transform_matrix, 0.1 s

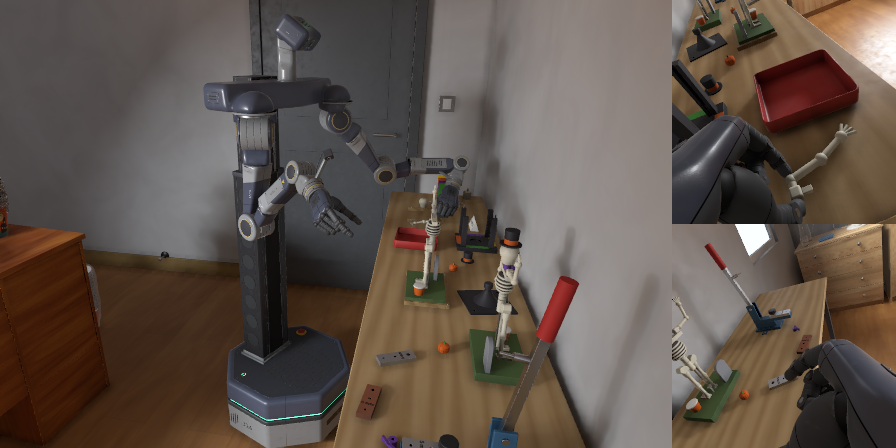R 478 -279 231, 79 27 -55, 33 -94 1, 52, tips 15 1 124, 15 92 125, 6 43 74, -10 41 66, -21 39 60. L 422 417 41, -31 -15 -94, -43 90 0, 14, tips 15 -25 124, 15 -64 126, 6 -44 70, -9 -40 61, -21 -40 56. Base. Camera 1064 -1212 648, -53 77 -35, 82 57 1
right matrix: 0.520 0.330 0.788 0.478 0.189 -0.944 0.271 -0.279 0.833 0.008 -0.553 0.231; gripper: 0.052; thumb: 0.015 0.001 0.124; index: 0.015 0.092 0.125; middle: 0.006 0.043 0.074; ring: -0.010 0.041 0.066; little: -0.021 0.039 0.060
left matrix: -0.848 -0.433 -0.306 0.422 -0.405 0.902 -0.151 0.417 0.341 -0.004 -0.940 0.041; gripper: 0.014; thumb: 0.015 -0.025 0.124; index: 0.015 -0.064 0.126; middle: 0.006 -0.044 0.070; ring: -0.009 -0.040 0.061; little: -0.021 -0.040 0.056
base: 0.000 0.000 0.000

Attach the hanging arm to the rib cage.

right matrix: 0.520 0.330 0.788 0.478 0.188 -0.944 0.271 -0.279 0.833 0.007 -0.553 0.231; middle: 0.006 0.043 0.073; ring: -0.010 0.041 0.065
left matrix: -0.848 -0.432 -0.308 0.422 -0.404 0.902 -0.152 0.417 0.344 -0.005 -0.939 0.041; gripper: 0.000; thumb: 0.016 -0.030 0.123; index: 0.016 -0.059 0.124; middle: 0.006 -0.044 0.068; ring: -0.010 -0.041 0.060; little: -0.021 -0.041 0.054
